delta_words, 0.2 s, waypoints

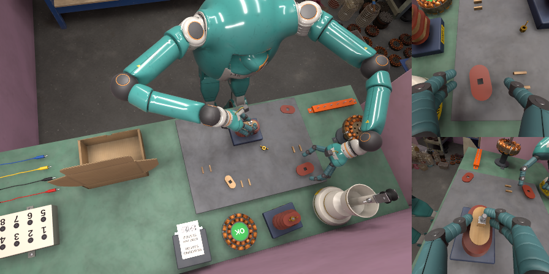R 254 948 405, 75 64 16, 36 -19 -91, 24, tips 0 -22 145, 12 14 145, -12 23 147. L 501 996 249, -55 81 -19, -16 11 98, 86, tips 0 52 146, 12 -51 147, -12 -51 146. Base. Camera 1062, 8 94 34, 100 -8 0

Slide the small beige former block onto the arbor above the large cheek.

R close 15t500501500i500501500m500498500 L left 3 down 10 near 2 ccw 1 close 19t500488500i500511500m500512500 B500500500
